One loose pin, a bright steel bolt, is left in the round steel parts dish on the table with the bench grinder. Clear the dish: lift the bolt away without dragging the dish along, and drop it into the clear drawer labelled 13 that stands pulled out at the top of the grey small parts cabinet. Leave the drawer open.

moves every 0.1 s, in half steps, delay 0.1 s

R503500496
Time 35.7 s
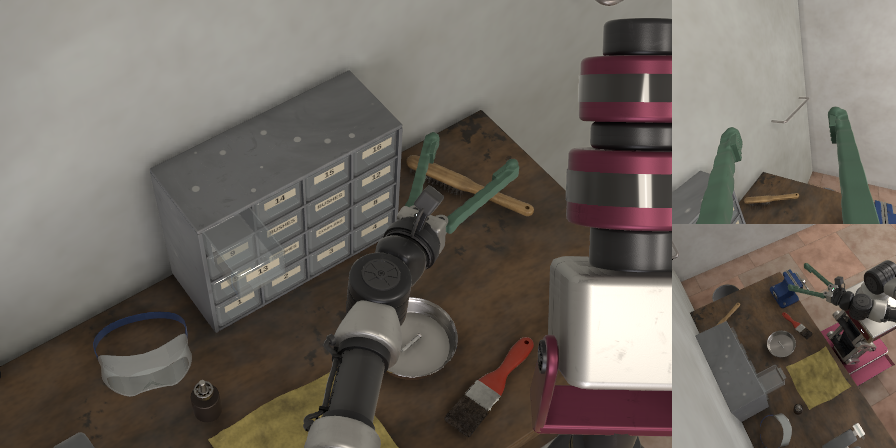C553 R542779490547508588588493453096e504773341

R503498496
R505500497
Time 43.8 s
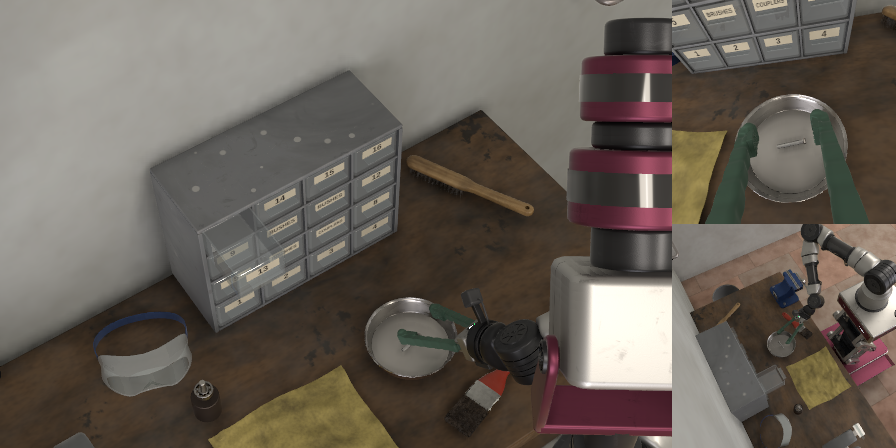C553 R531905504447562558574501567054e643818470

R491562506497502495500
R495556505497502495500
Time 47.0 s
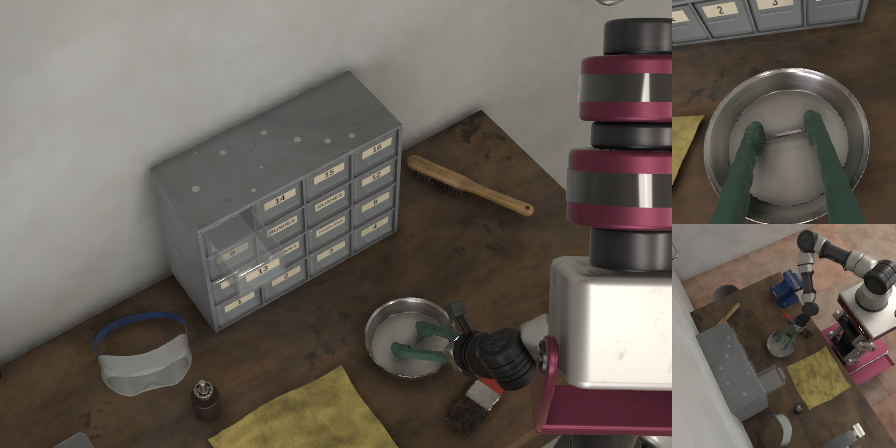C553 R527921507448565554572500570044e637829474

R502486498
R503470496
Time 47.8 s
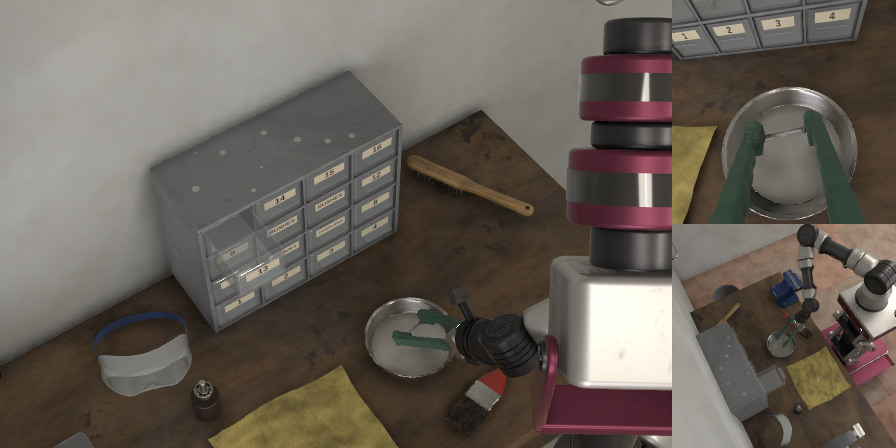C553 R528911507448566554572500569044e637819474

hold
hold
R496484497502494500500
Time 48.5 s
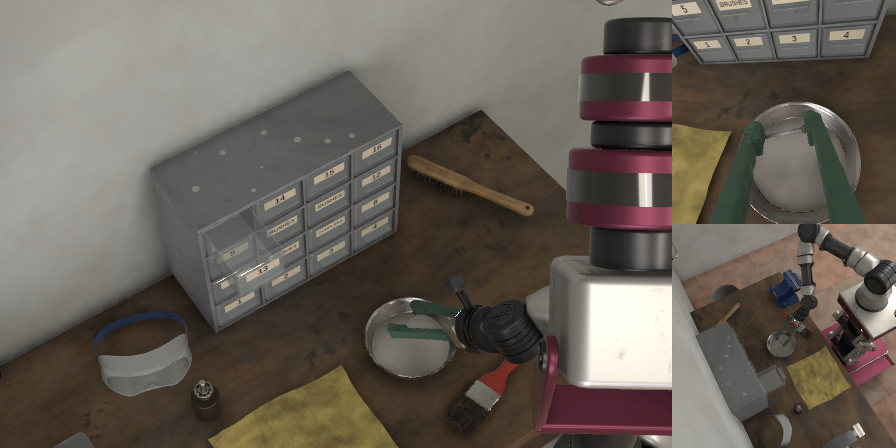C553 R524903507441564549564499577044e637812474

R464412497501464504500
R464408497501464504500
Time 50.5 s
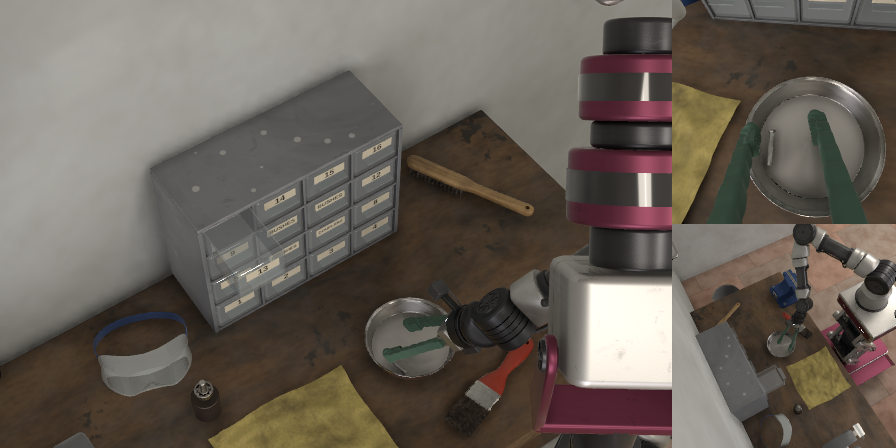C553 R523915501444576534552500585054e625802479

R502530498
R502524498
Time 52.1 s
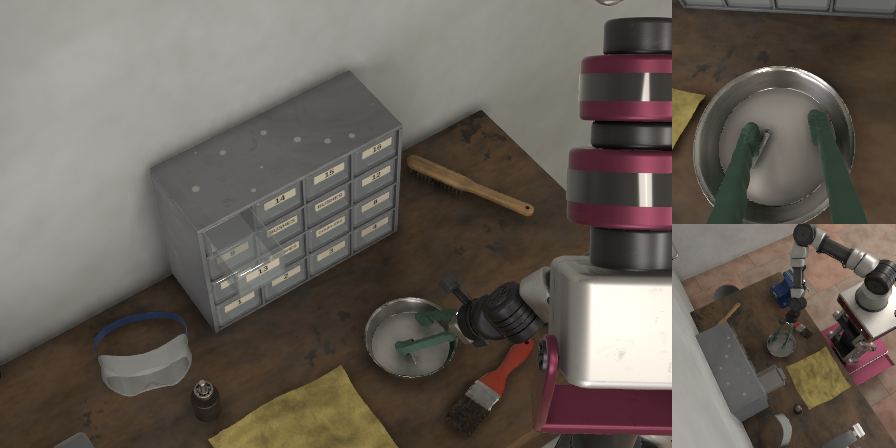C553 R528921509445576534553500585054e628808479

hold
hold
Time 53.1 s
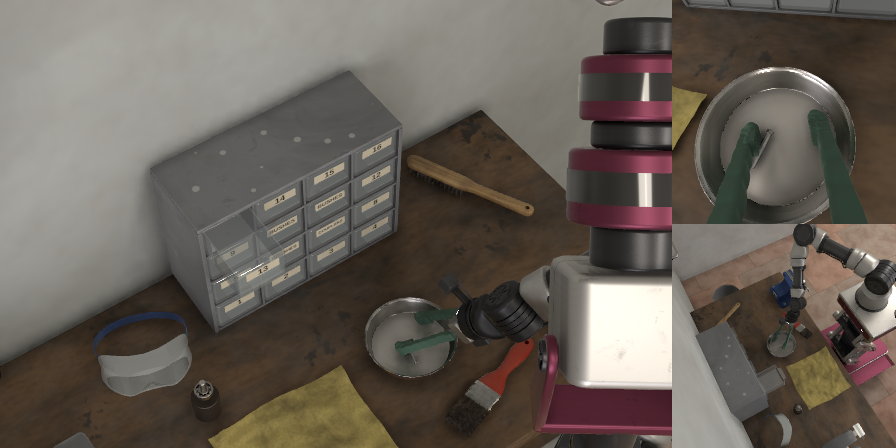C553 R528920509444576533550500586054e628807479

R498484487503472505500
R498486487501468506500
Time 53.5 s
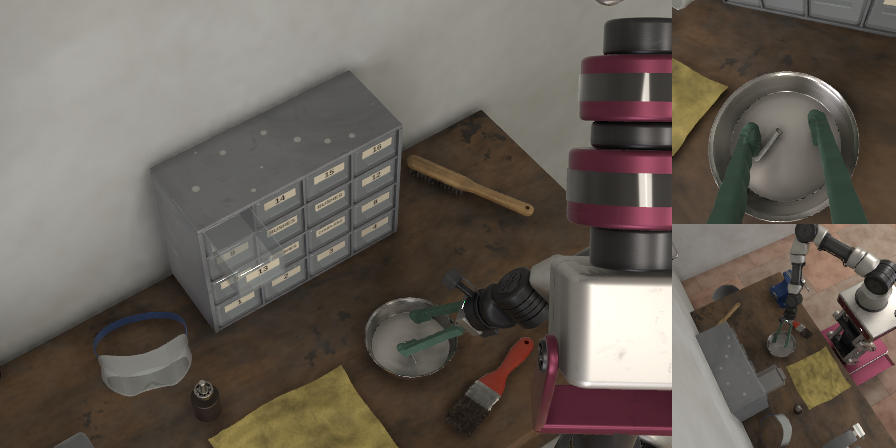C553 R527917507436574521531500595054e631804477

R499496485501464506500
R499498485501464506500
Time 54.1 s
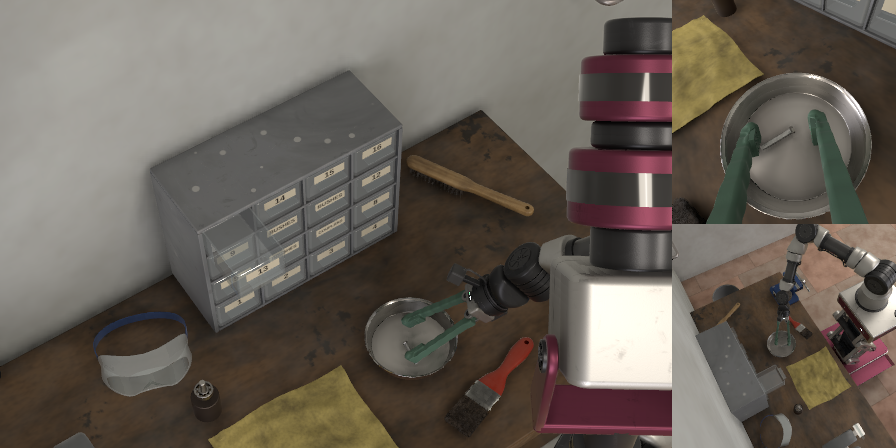C553 R527917503428569494492500600054e632807476

R501500486499466506500
R502500488499468504500
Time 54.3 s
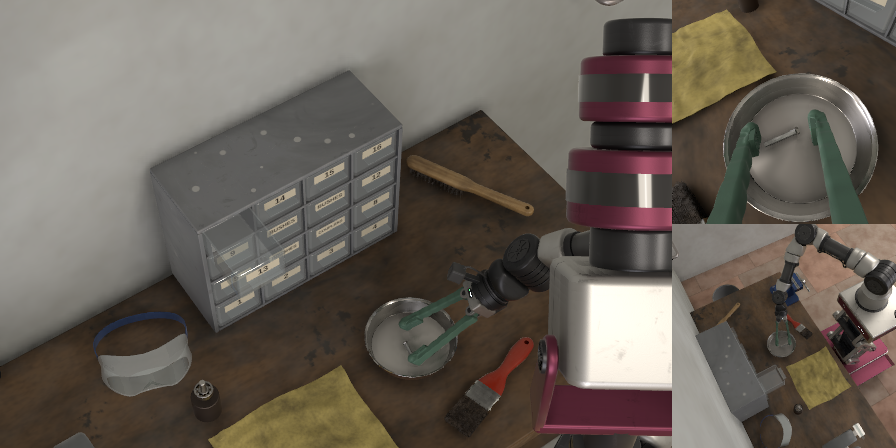C553 R527917502428568485479500598054e632810477

R502502488499472504500
R500498492499480504500
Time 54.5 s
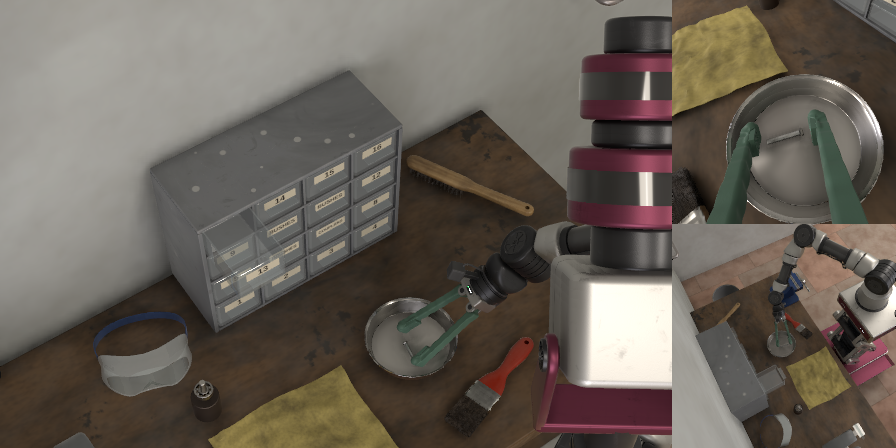C553 R527918501430567476467499594054e630812478

R501498494500486502500
R503498496
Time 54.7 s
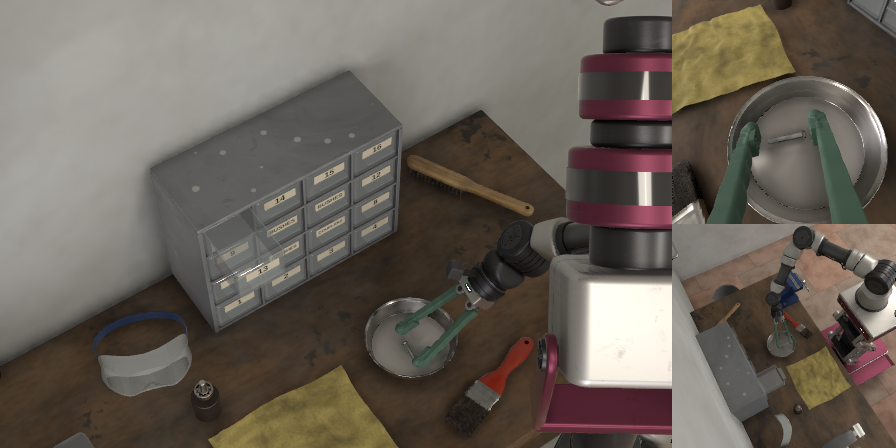C553 R527918500431566471461499592054e628814479

R501498496500498500500
hold
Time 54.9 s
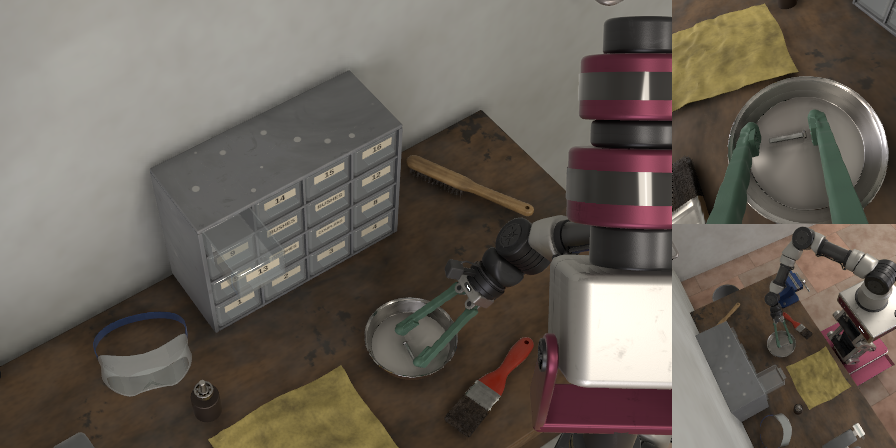C553 R527918500431566469459499591054e627814480

hold
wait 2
R502510498
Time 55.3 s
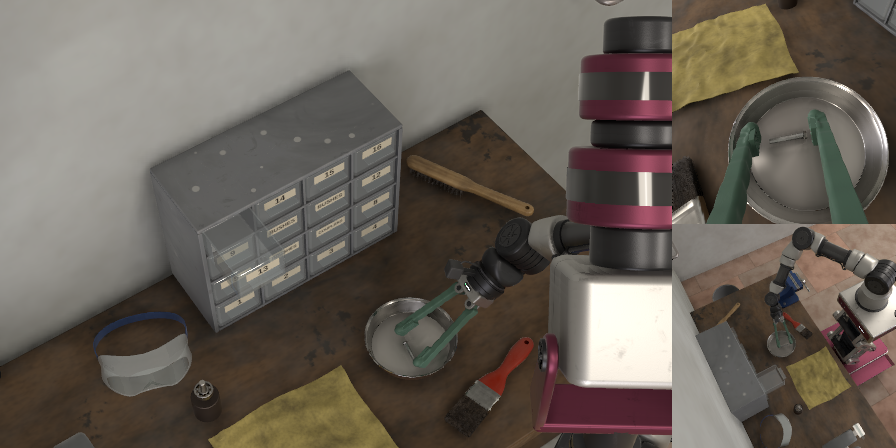C553 R527918500431566469459500591054e627814480

R502520500
R500520498
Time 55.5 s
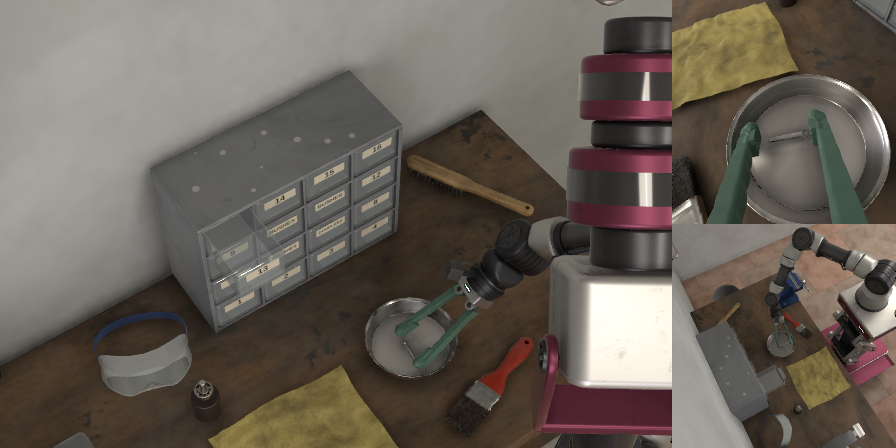C553 R527919500431566469459500591054e627815480

R501514496
R500508498
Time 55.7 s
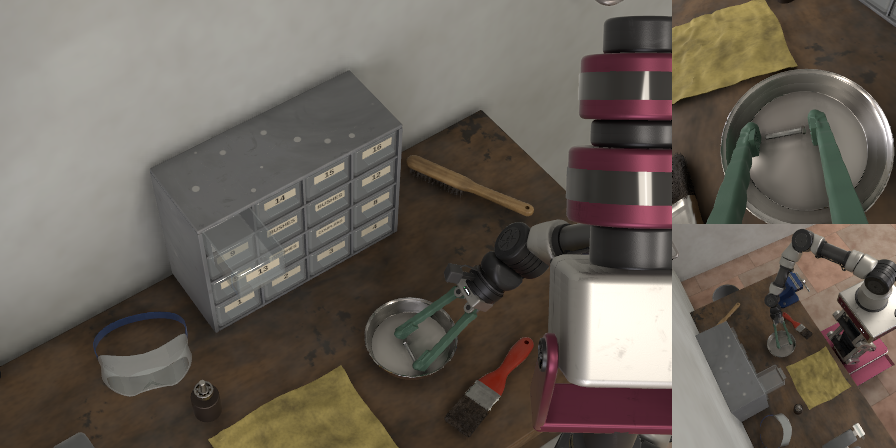C553 R527921500431566469459500591054e627817480

R502504498
hold
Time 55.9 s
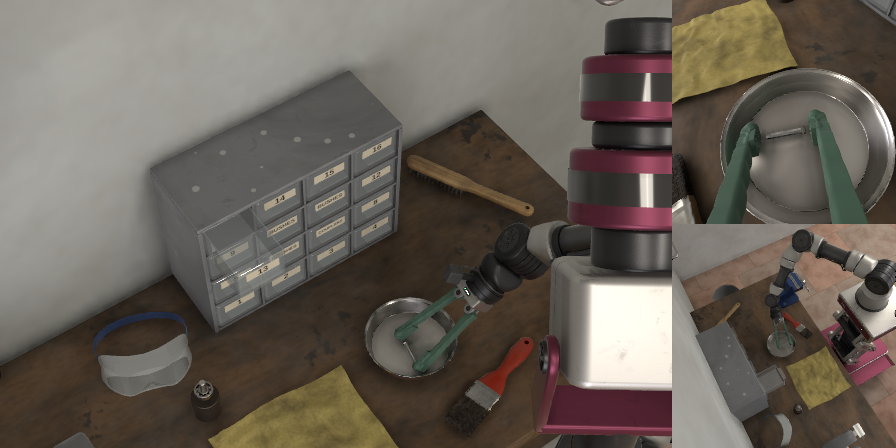C553 R527921500431566469459500591054e626817480

hold
R502504498500500500490
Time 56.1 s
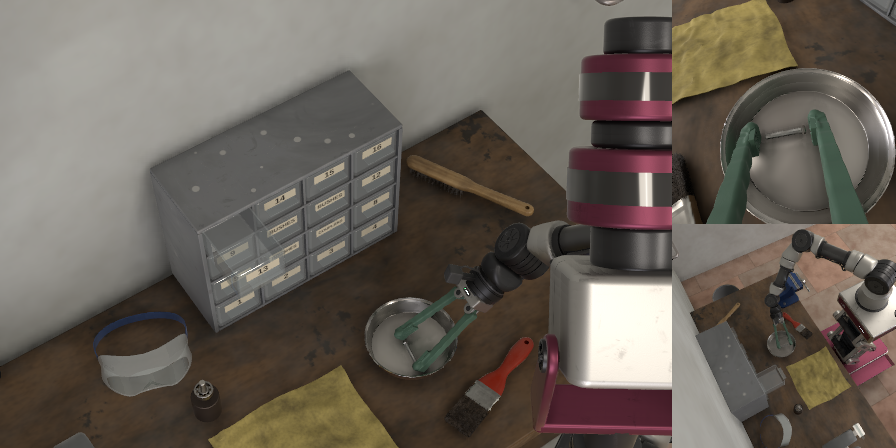C553 R527921500431566469459500591054e627817480

R502504498500500500490
R502504498502500500490
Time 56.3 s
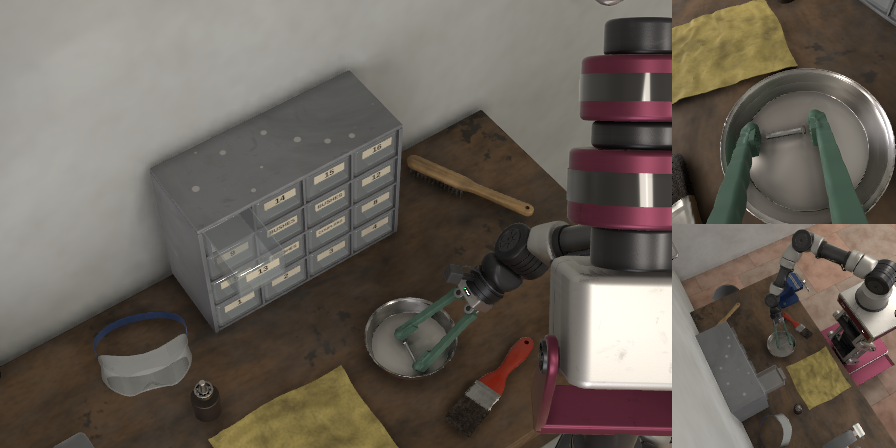C553 R527921500431565469459500591051e627817480

R501506496502500500496
hold
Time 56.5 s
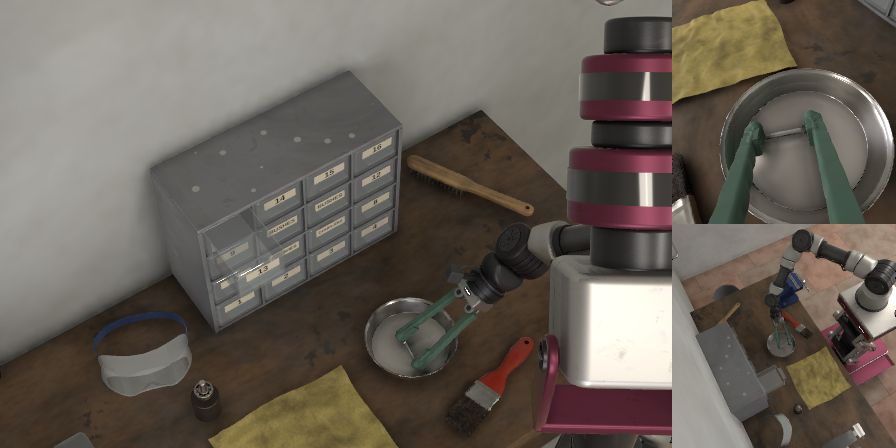C553 R527921500431565469459499591045e627818480

hold
R500500498500500498500
R500492498
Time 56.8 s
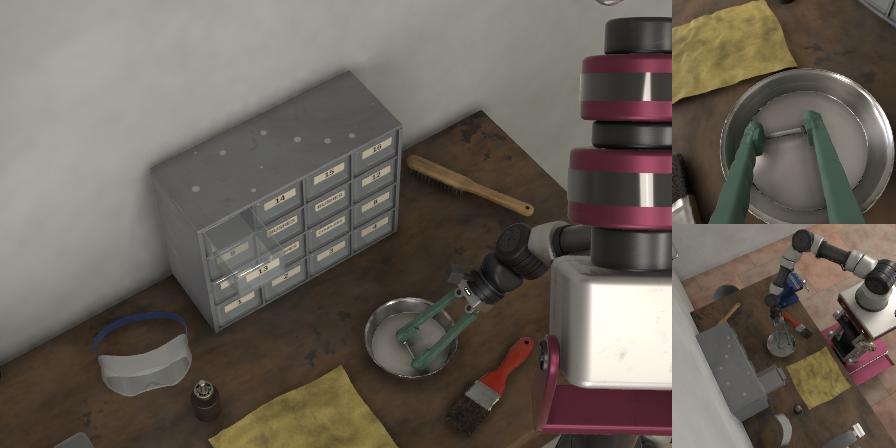C553 R527921500431565469459499591045e627818480

R500478498
R503462496
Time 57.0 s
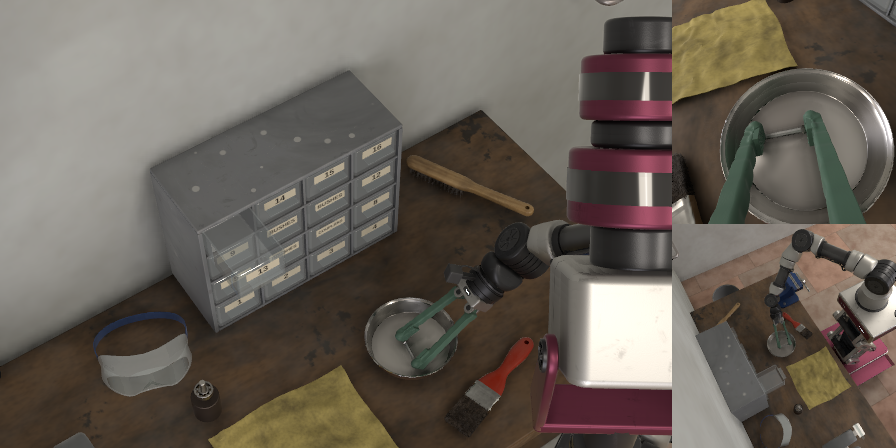C553 R527921500431566469459500591044e627817480

R503458496e487486506
R500460498e484492507
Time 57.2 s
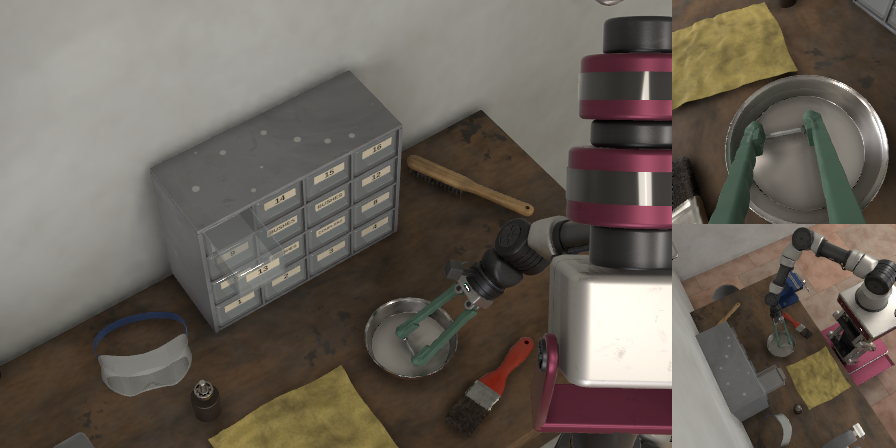C553 R527917500431566469459499591044e627813480

R500472498
hold
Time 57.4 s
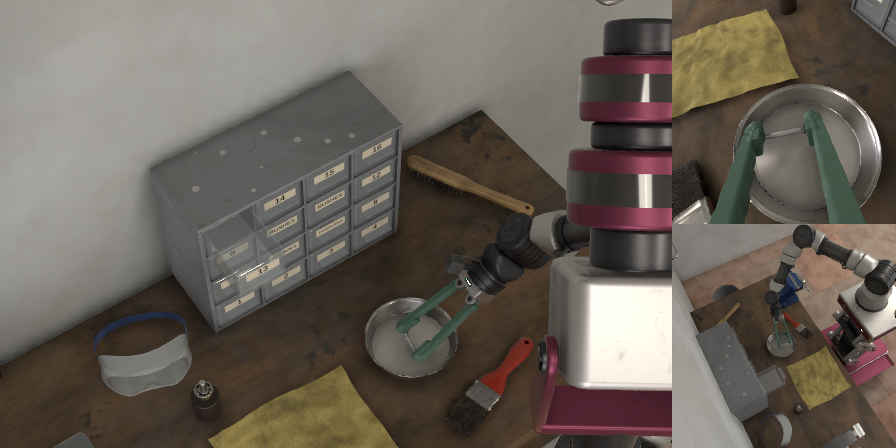C553 R527913500431566469459499591044e628811479

hold
hold
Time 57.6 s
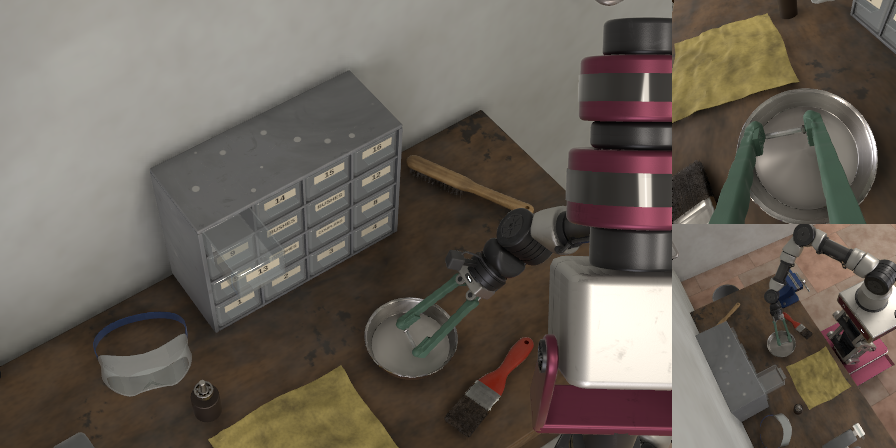C553 R527911500431566469459500591044e628809479

R494482499
R484464499500498502500
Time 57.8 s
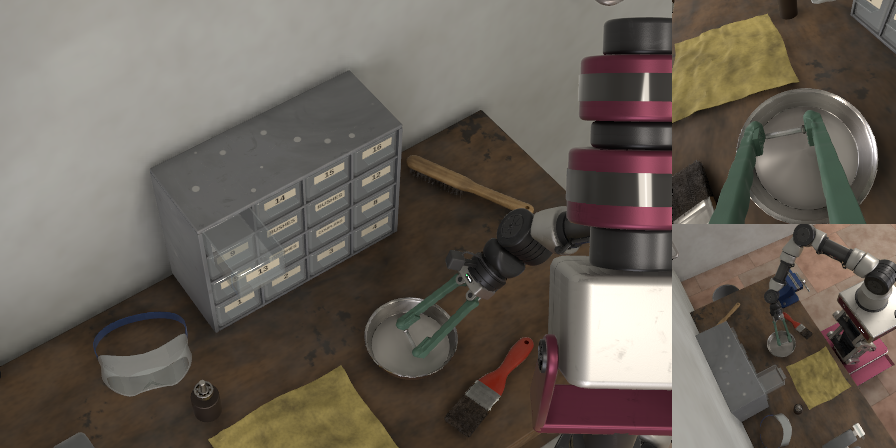C553 R527912500431566469459500591044e628810479

R469442500500496502500
R459424502499496504500
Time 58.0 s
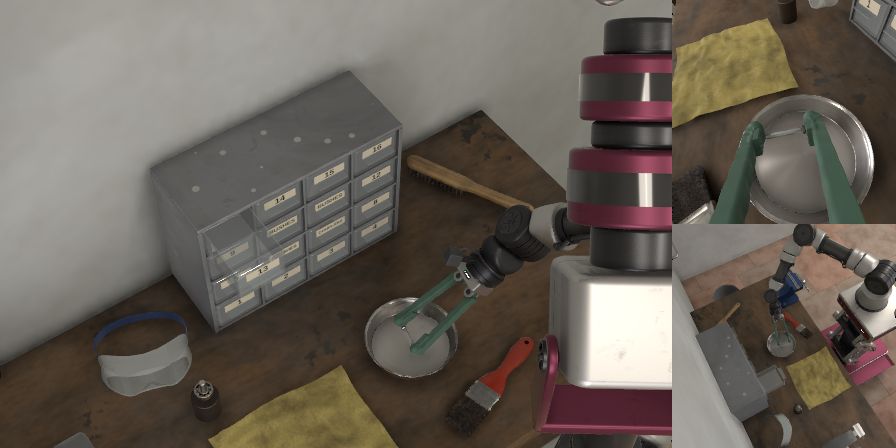C553 R525908500431565469458499591044e627807479

R455414503497496504500
R453406503497494504500e450472517
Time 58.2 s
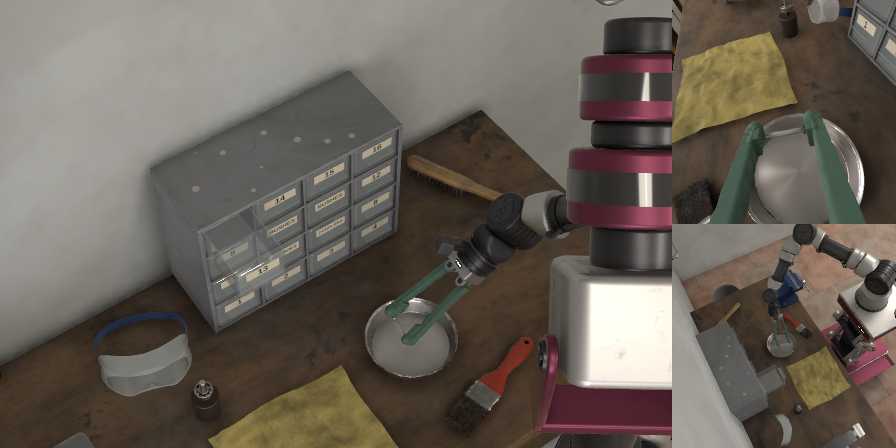C553 R521900501431565468457499590044e625802480

R451402503499494506500
R451406503499496506500
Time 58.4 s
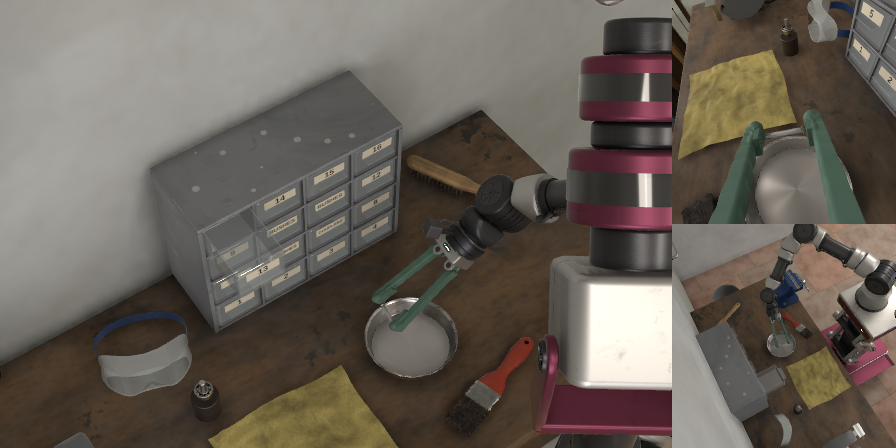C553 R515890501431564466455500589044e622796480

R448404504497496506500
R446404504497494504500
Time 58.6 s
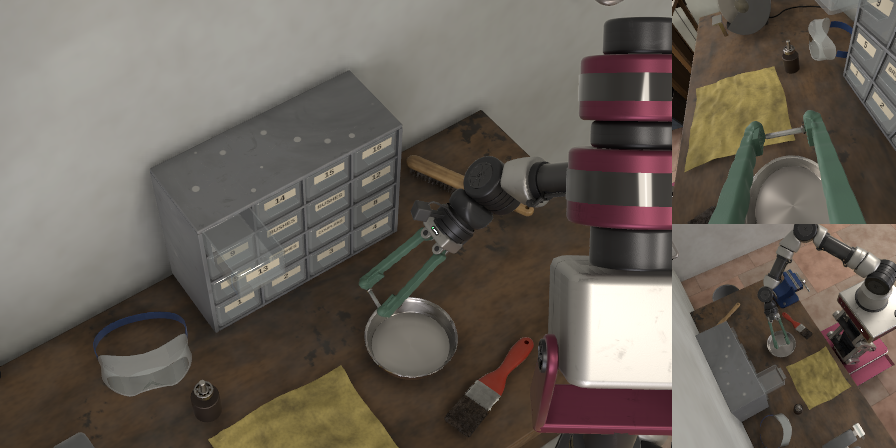C553 R510880502431562464453499589044e619791480

R442408503497494504500e433484518
R438410504499496504500e429490519
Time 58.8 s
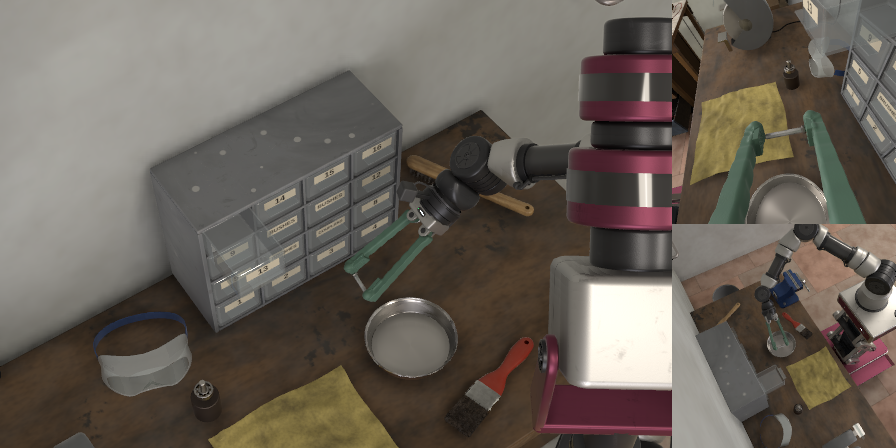C553 R504869502431561462451500587044e614785480

R432416505500496502500e419494521
R424424505500494500500
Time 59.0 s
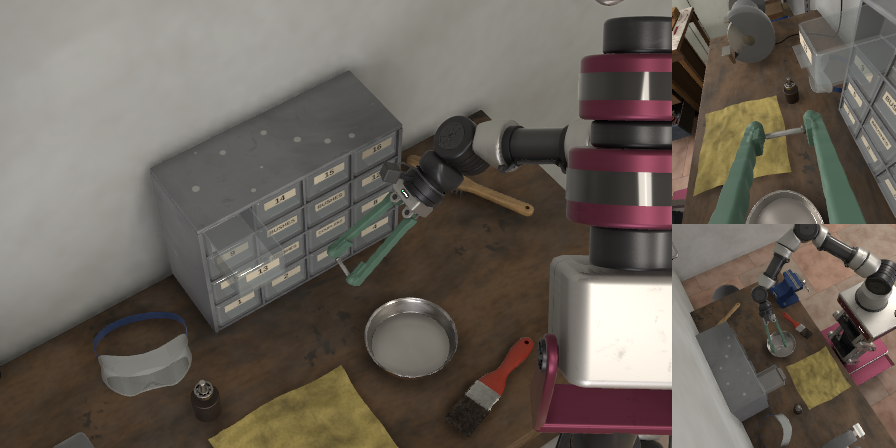C553 R497860503431561460450500587044e609781480

R417438508500494500500
R409448509502494498500
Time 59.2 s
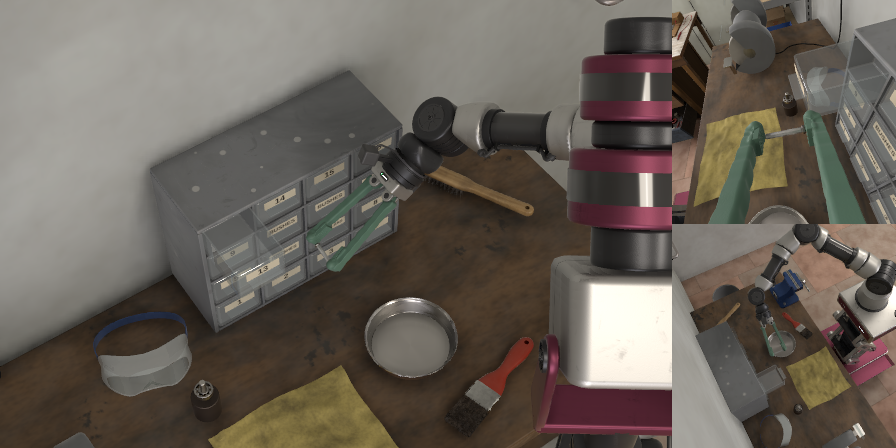C553 R489852504432561458448500585044e602778481

R409464507503496496500
R418480504505498497500
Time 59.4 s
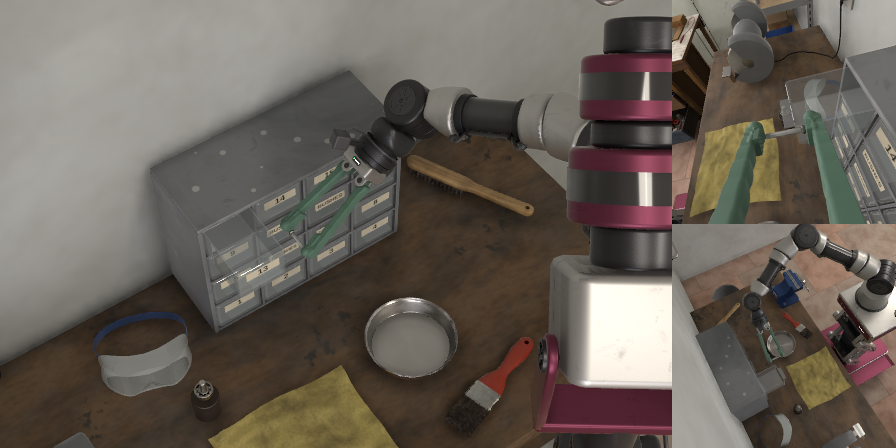C553 R479846505434561457445500584044e592777482

R438492504504498499500
R461498503502498498500
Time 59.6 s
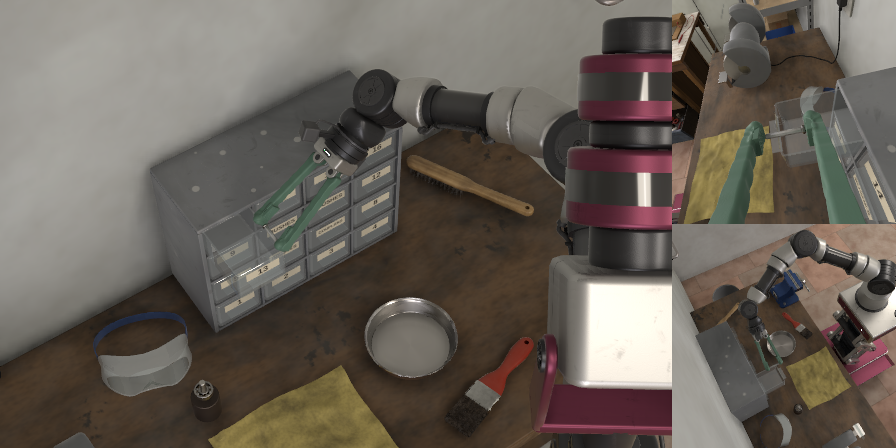C553 R469844506436563456444501583044e582777482

R482500499
R496498497
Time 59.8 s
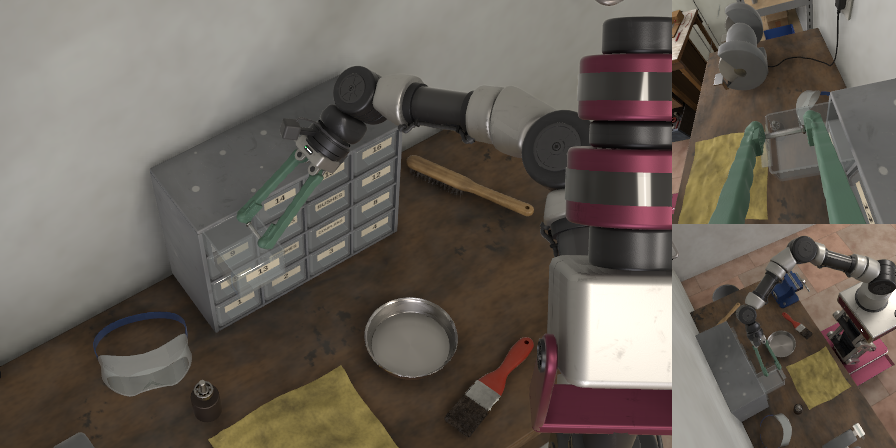C553 R464844507437564456443500582044e577778483

hold
hold
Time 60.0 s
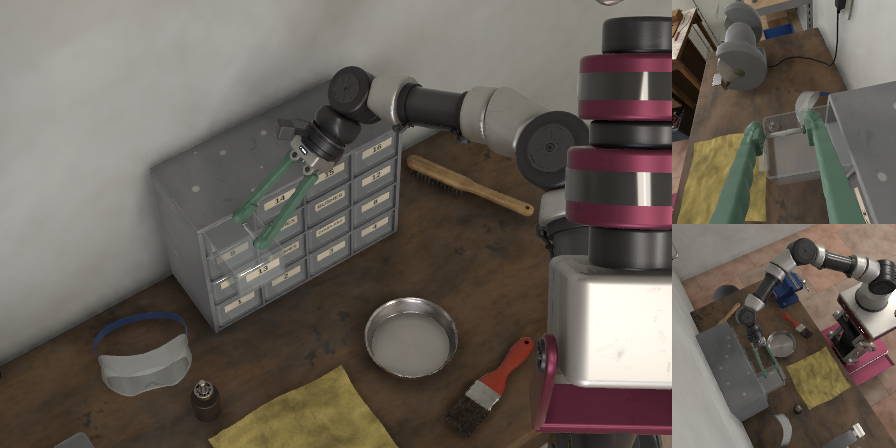C553 R463844507437564456443500582044e576778483

hold
hold
R503496496
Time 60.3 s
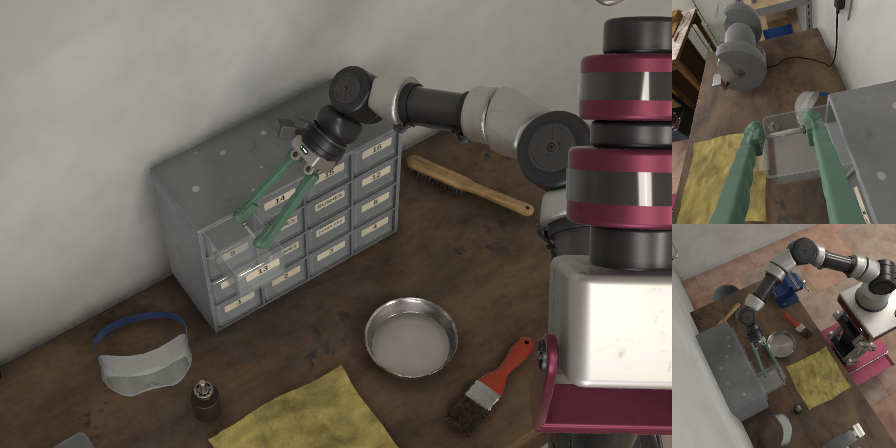C553 R463844507437564456443500582044e576778483

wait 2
R494504499505502497500
R483512503505502493500
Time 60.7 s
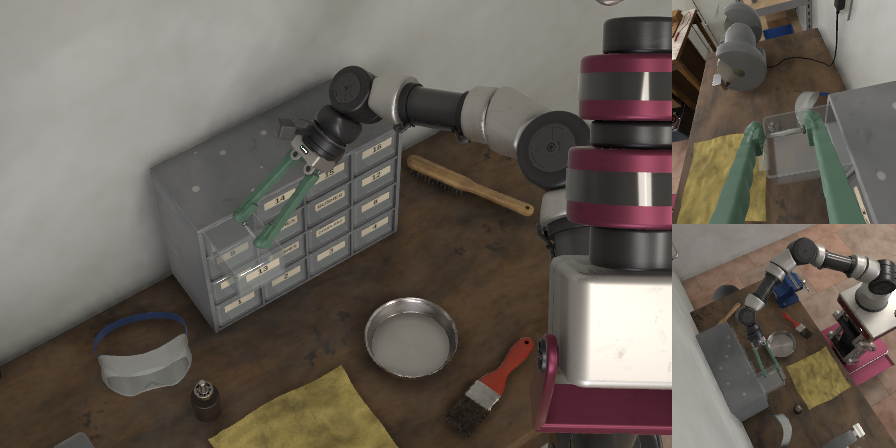C553 R463844507437564457444500583044e576778483

R475524501506500491500
R475538501508500491500e431552511
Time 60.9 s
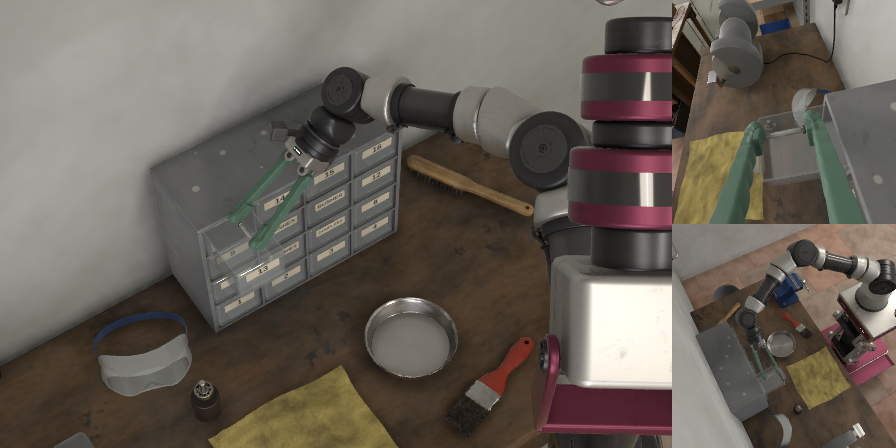C553 R461846508439567458444500583044e573777482

R482544499505502495500
R491546494502502498500
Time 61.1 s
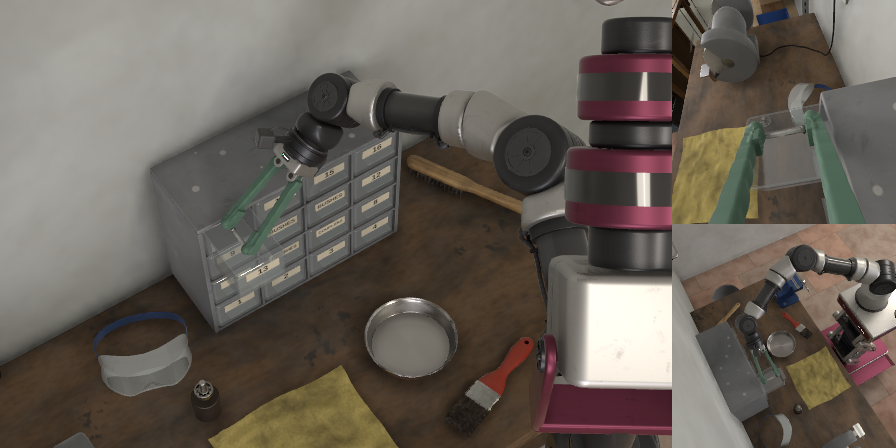C553 R458851508441570460444500583044e569779483

R495544493
R496544491
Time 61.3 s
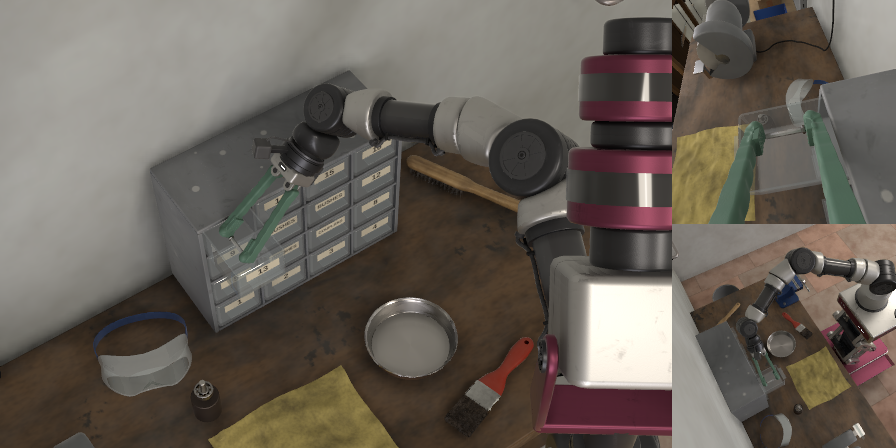C553 R457856508441571461444500583044e567782483

R495536493
R497526493500500500510
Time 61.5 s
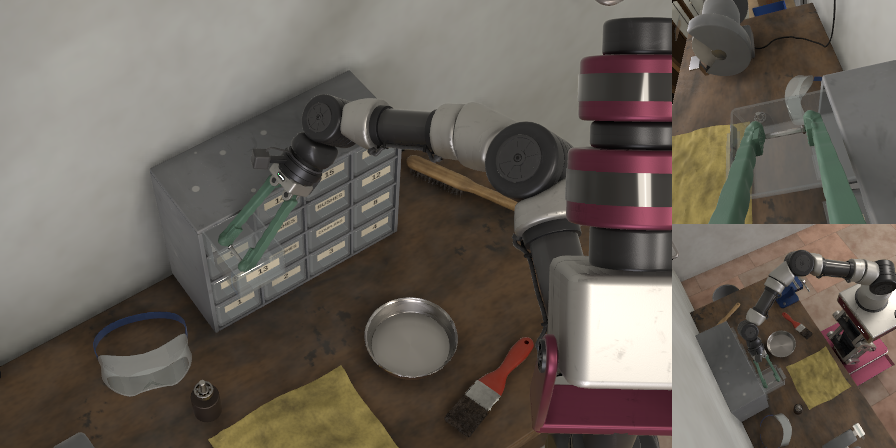C553 R456861507441571460444500583044e567784484

R501512496500500500509
R503502496
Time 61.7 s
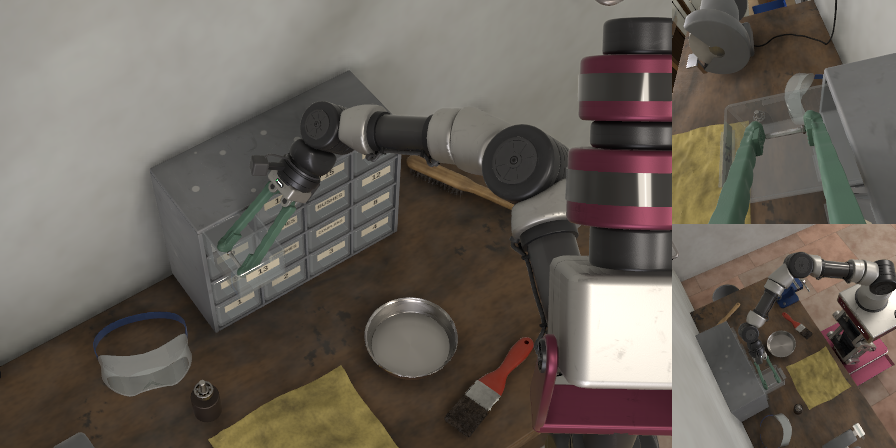C553 R455864507441571460444500583051e566786485

hold
hold
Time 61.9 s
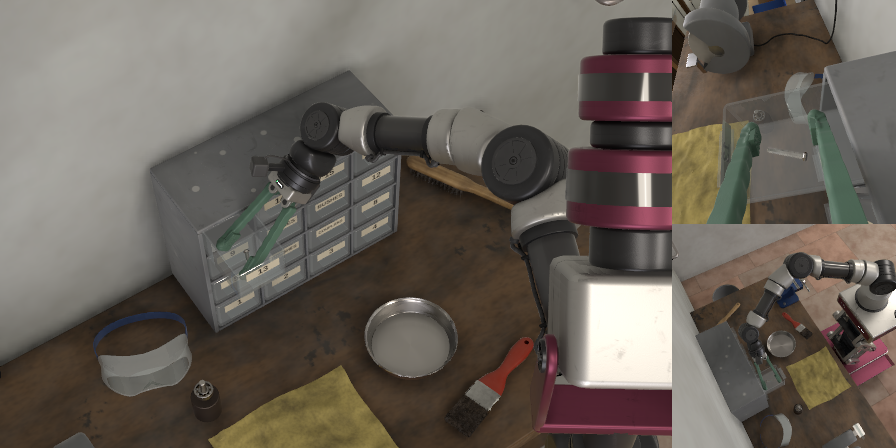C553 R456864507441571460444500583054e566786485

hold
hold
